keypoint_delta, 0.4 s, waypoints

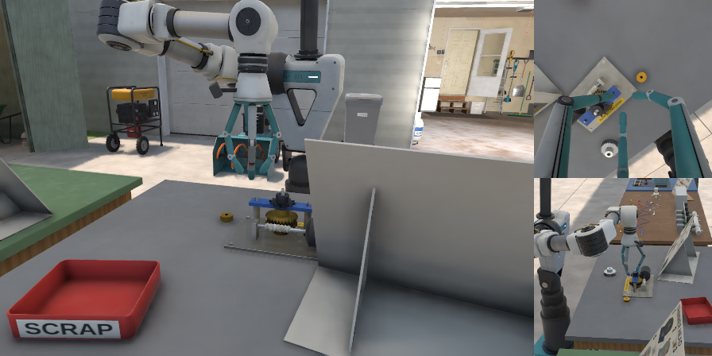R -28 205 681, 0 100 0, -5 0 100, 41, tips 0 -27 199, 23 13 200, -23 13 199. Base. Camera 340, 1 31 95, 100 -3 0

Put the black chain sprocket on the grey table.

R567522467486500507515499495t500501500i499500500m501499500 B501500500
